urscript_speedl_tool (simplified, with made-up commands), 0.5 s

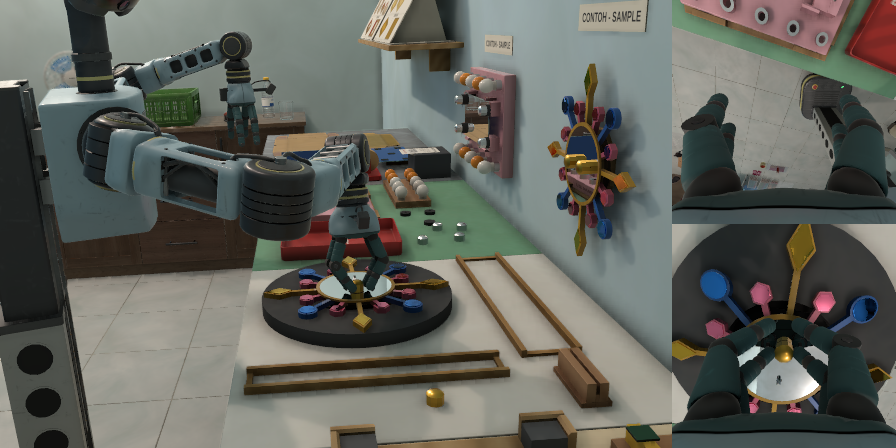R 20 429 1062, 5 98 -21, -98 0 -21, 16, tips 19 -16 131, 19 16 131, -19 17 131, -19 -18 131. L -244 261 1650, 0 100 0, 34 0 -94, 112, tips 19 66 131, 19 -66 131, -19 -66 131, -19 66 131. Base. Camera 488, -1 29 96, 100 4 0

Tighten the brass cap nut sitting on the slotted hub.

right: speedl(in_tool([-0.016, 0.030, -0.003, -0.48, 0.01, 2.08]), a=5)
right: rq_move(211)
right: set_thumb([0.000, -0.004, 0.000])
right: set_index([0.000, 0.003, 0.000])
right: set_middle([0.000, 0.004, 0.001])
right: set_ring([0.000, 0.000, 0.000])
left: speedl(in_tool([0.000, 0.000, 0.000, 0.00, 0.00, 0.00]), a=5)
left: rq_move(0)
left: set_thumb([0.000, 0.000, 0.000])
left: set_index([0.000, 0.000, 0.000])
left: set_middle([0.000, 0.000, 0.000])
left: set_ring([0.000, 0.000, 0.000])
set_base([0.000, 0.000, 0.000])
